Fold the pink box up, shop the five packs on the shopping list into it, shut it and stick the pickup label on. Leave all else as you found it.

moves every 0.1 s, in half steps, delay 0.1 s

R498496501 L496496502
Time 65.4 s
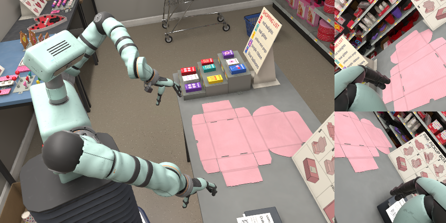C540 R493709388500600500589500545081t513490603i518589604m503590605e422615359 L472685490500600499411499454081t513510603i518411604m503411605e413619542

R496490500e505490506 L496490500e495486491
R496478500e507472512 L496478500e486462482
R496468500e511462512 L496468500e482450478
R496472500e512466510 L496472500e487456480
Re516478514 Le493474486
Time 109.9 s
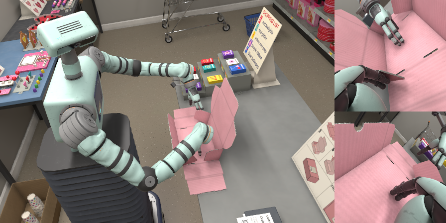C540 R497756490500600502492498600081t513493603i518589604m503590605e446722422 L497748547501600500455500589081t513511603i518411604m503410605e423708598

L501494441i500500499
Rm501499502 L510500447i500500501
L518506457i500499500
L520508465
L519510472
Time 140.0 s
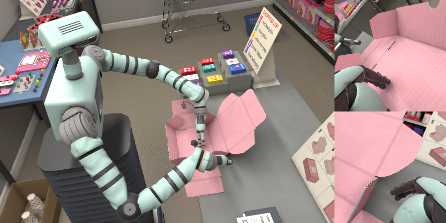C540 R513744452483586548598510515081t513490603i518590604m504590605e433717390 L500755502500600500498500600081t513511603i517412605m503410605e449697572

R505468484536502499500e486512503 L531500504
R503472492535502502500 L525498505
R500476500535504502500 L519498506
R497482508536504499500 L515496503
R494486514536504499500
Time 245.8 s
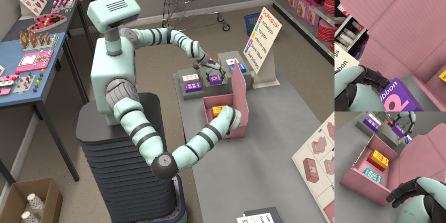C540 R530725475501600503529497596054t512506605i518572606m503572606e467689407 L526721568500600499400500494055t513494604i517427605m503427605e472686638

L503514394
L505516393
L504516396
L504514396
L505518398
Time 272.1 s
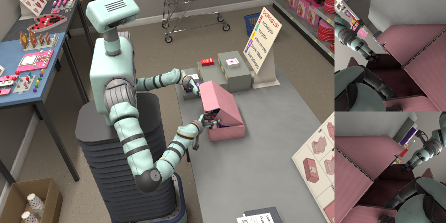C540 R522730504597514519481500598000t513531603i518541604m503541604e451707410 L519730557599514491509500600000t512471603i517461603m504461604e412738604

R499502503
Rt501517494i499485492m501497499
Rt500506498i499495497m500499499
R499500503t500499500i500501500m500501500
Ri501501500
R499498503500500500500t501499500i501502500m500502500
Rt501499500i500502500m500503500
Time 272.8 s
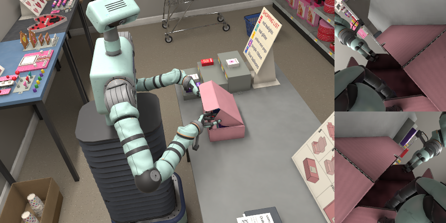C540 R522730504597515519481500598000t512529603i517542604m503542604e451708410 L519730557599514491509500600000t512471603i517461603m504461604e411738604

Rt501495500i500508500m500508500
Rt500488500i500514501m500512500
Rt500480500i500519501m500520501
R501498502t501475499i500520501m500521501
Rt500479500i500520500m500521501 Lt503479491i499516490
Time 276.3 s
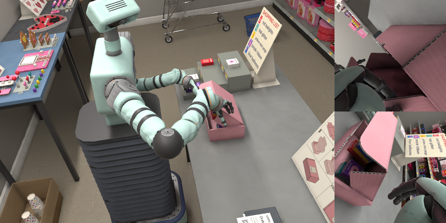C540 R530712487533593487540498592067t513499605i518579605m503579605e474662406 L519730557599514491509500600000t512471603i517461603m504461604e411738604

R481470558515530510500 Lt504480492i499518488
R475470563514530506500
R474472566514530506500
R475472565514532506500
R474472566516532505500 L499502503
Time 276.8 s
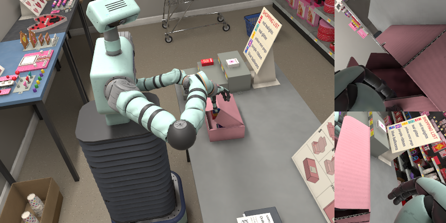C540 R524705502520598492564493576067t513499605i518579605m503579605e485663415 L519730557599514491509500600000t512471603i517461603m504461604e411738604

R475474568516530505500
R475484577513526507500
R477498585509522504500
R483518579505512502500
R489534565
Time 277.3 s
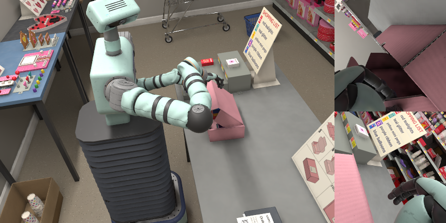C540 R518701520514599499581489557067t513499605i518579605m503579605e500663435 L519730557599514491509500600000t512471603i517461603m504461604e411738604

R495538539
R501536515502500499500
R502530504
R500524500
R500514500
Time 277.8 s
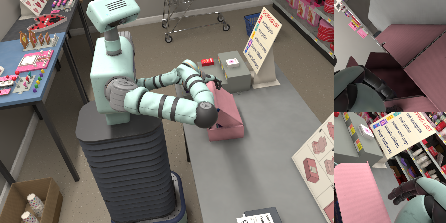C540 R517711532514599501583488554067t513499605i518579605m503579605e503671445 L519730558599514491509500600000t512471603i517461603m504461604e411738604

hold
hold
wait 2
R499498498
hold
hold
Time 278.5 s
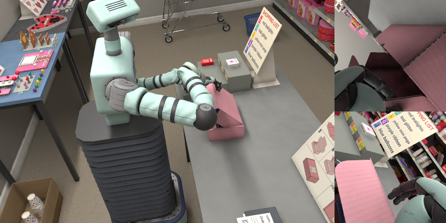C540 R517713531514599501583488554067t513499605i518579605m503579605e503673444 L519730558599514491509500600000t512471603i517461603m504461604e411738604

R500498500
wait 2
Rt499500500 Lt502485495i499514491m500506497
L500500500t501495499i500505498m500502499
Lt500501500i500499500m500499500
Lt500501500
Lt500501500i500498500m500498500
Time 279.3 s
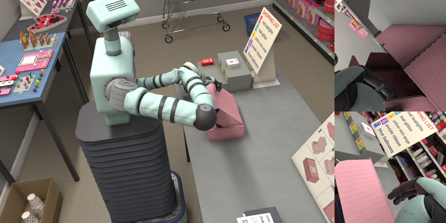C540 R518713531514599501583488554067t513499605i518579605m503579605e503673444 L519730558599514491509500600000t512473604i518461603m505460604e411738604

L499498498t500502500i500498500m500498500
Lt500505500i500492501m500492501
Lt501512500i500484501m500486500
Rt499501500 Lt501516501i500481502m499478501
Lt501518501i500478502m499477501
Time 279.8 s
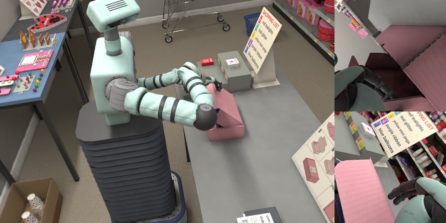C540 R518713531514599501583488554067t513499605i518579605m503579605e503673444 L519730557598515491509500600014t512478604i517452604m505452605e411738604

Lt500517501i500480501
Lt500510500i500486500m499487500
Lt500503500
hold
hold
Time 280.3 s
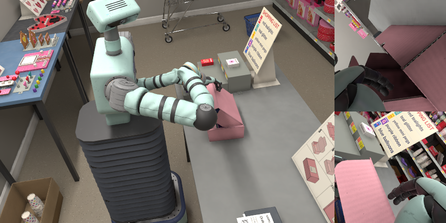C540 R518713531514599501583488554067t513500605i518579605m503579605e503673444 L519730557598515491509500600060t513498605i517426605m504426605e411738604

hold
L494498501
L479498502
L461498503
L449496511499498503500
L446494526499496507500e447490510
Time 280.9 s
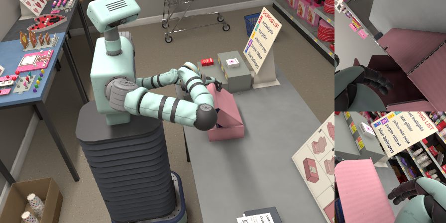C540 R518713531514599501583488554067t513500605i518579605m503579605e503673444 L515730558598515491509500600060t513497605i517425605m503425605e407738605

L461490555501492515500e459490517
Rt499500500 L481488576501488524500e483490527
L501486567501488531500
L516486548500492534500
L527484529500494534500
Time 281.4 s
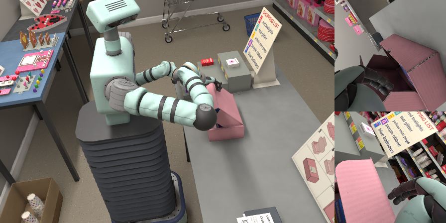C540 R518713531514599501583488554067t512500605i518579605m503579605e503673444 L507729572595532499501501600060t513497605i517425605m503425605e400735610

Rt500499500 L533486516501496536500
L536486513501498536500e595488538
L536484513500498534500e593480539
L535484511500498534500e591470540
L535486511501498536500e589460539
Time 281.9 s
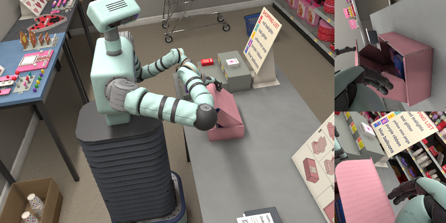C540 R518713531514599501583488554067t512499605i518579605m503579605e503673444 L516727578579561501498501600060t513497605i517425605m503425605e422732622

L533486512499498537500e585456537
L535486511498498535500e582452531
L540488508500498534500e583450520
L546488501500498534500e583450508
Rt501500499 L553492493500498534500e588450495
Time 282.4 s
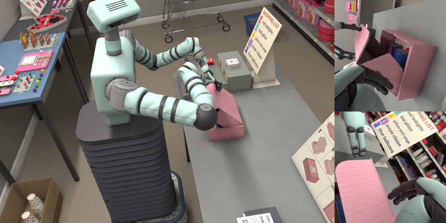C540 R518713531514599501583488554067t512499605i518579605m503579605e503673444 L524725581557582501496501600060t513497605i517425605m503425605e446720631

L560496484498498535500e589450480
L562496481498498535500e590448469
L564496480500500534500
L564498480499500532500
Rt500501501 L562500476498498530500
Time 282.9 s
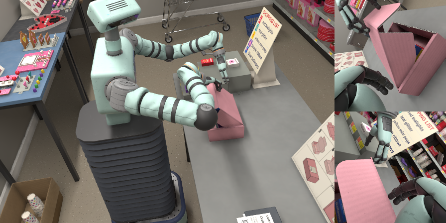C540 R518713531514599501583488554067t513499604i518579605m503579605e503673444 L542725578522598501495500600060t513497605i517425605m503425605e470705625

L555506455498498526500
L544512429499498519500
L530518412500500509500
L518524402
L510534402
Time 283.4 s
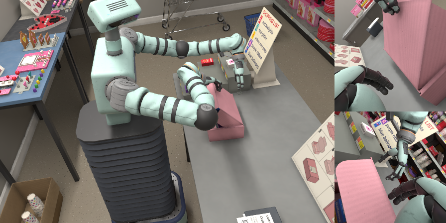C540 R518713531514599501583488554067t513500604i518579605m503579605e503673444 L555728563499600499494501600060t513497605i517425605m503425605e487693605

L502544406
L496552416
L490556429
L482544448
R496500500499500498500 L473526467
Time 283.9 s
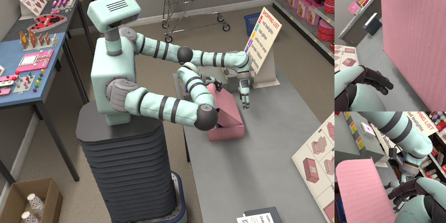C540 R518713531514599501583488554067t513500605i518579605m503579605e503673444 L557741540499600500494500600060t513497605i517425605m503425605e490692587

R494508501500500487500 L469512485
R491516500500500475500t499499500 L473502496
R488522499500500470500 L482498500
R488524499502500470500 L491498500500500500500
R495530498502500474500 L496498500
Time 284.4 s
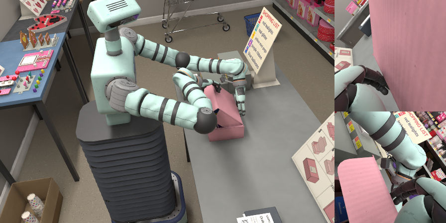C540 R517716531529596501581476554067t513500605i517579605m503579605e502679445 L551745535501600500494500600060t513497605i517425605m503425605e486700589

R503538501501500477500e489536501 Li501499500
R512538501t500499500e494520501
R514536501501500497500e496510497 Li502499500
R509534500501500497500e495514498
R500532500501500488500e491524500 Li502500500
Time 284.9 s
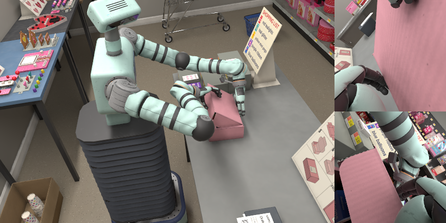C540 R519725531543590502576463553068t513499604i517579605m503579605e500687445 L551745535500600500494500600061t513497605i517424605m503425605e486700589

R493528499501500484500t499502500
R487524500501500484500
R484516499500500500500t499503500i501498500
R484506499500500521500t499503500
R487506500497500533500t498504501e511474494
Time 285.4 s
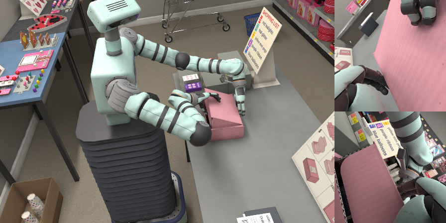C540 R518732531550587502573457553071t513497604i517582605m503579605e497693446 L551745535500600500493500600061t513497605i518424605m503425605e486700589

R489508501497498538500t498505501i501493501
R492506502499498537500i501492502
R494506501499500537500
R496506500498500535500t500499500i501493502 Li499500500
R498508501497500533500
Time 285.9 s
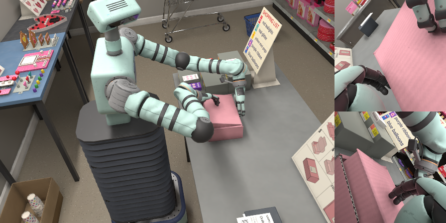C540 R515735531522597501582480553067t512501605i517581605m503580605e500687444 L551745535500600500494500600061t513497605i519424605m503425605e486700589

R498508501499498528500i501493501
R498508501500498521500
R498508501499500512500t501499500i500495500
R498506501499500507500i500497500
Ri500500499
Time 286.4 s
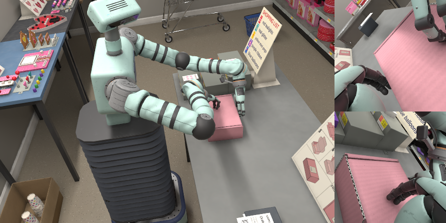C540 R514738531497600500584502554065t512500605i519576606m503580605e501683444 L551745535500600500494500600061t513497605i518424605m503425605e486700589

R497502499i500504499m501499501
Ri499505499
hold
Rm501498501
R496502502e486542499
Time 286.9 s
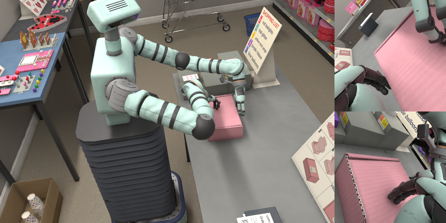C540 R514738531496600500584504554067t513499605i518578605m503580605e501683444 L551745535500600500494500600061t513497605i518424605m503425605e486700589

Re462588497
Rm501498501e447608503
Re439612514
Rm501498501e433610526
Re424606540
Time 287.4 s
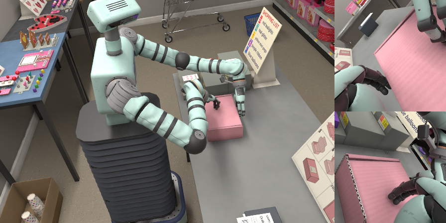C540 R514738531495600501584504554067t513499605i517579605m504579605e491704444 L551745535500600500494500600061t513497605i518424605m503425605e486700589

Re418598555
Re416588567
Re411576581
R497500499t500501499i500496500m500497500e419558583 L501496502t500499500i500503500m500503500
R498480496497502499500t500506500i500494501m500495500e466524552 L513488502t500493500i500505500m500505500
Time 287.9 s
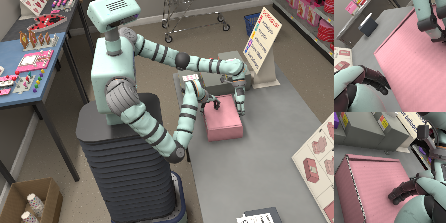C540 R514738531495600501584503554067t513499605i517579605m504579606e469729459 L551745535500600500494500600061t513497605i518424605m503425605e486700589

R499462494500504496500t500504500i500494501e511496512 L523476506t500491500i500505500m500505500
R503462485504508486500t500505500i500495500m499495500e509494484 L519456515t500496500i500505500m500505500
R505474475508512477500t500504500 L507438526t500497500i500505500m500505500
R502482470510514472500m500497500e469510462 L494434539t500497500
R500486470511516469500t500503500i500498500e462510459 L485440549t500493499i500504499
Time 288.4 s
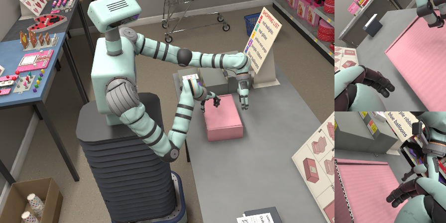C540 R515731528505600504587494549054t513505605i517571605m503572606e464732462 L555737539500600500494500600047t513491605i518431605m503431605e489694589

R503486471510516468500t500511499i500492500m500495499 L473454560t500500499i500501500
R504488469510514468500t500501500i500499500m500499500 L465470566498502501500t500495499i500504500m500502499
R504488469511514469500i500502500m500501500 L461476568t500502500i500499501m500500499
R504488469513516468500 L458478567i500499500m500499500
R503490467513516468500 L459480564
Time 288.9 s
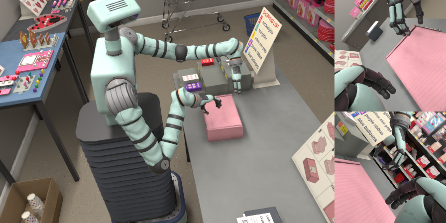C540 R517728520534593512586464535046t513510605i517568605m503569605e454733449 L548725555501600499494501600038t513486604i518436605m504435605e484697607

R503490458511514469500 L463480563499502503500
R499494435508512476500e458480429 L468482551
R497498409505510484500 L477488537
R496502394503506492500 L487494518
R494502390501504497500e449438403
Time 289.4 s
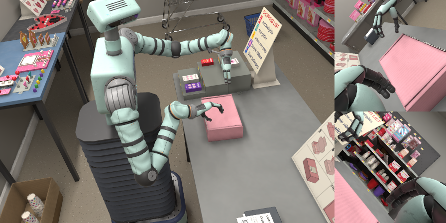C540 R519726507556582514579442521050t513508605i517570605m504571605e442729431 L540721568501600498495502600042t513488604i518434605m503433605e477699621

R495502392500504500500e450428409
R495502392499504498500e445422421
R494502395499504498500e440420432
R492504395499506498500e441424448
R492504395
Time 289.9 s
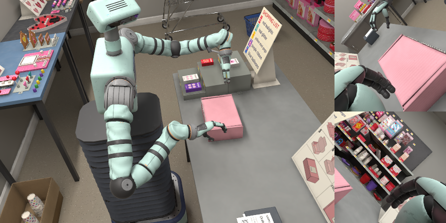C540 R518727474558580513578440518050t513508605i517570605m504571605e426709407 L539721570500600499495501600042t513488604i518434605m503433605e477699621

R494502395499504498500
R494502395499504498500 L498496501
R492502395499506498500
R494502395
R494502395499504498500
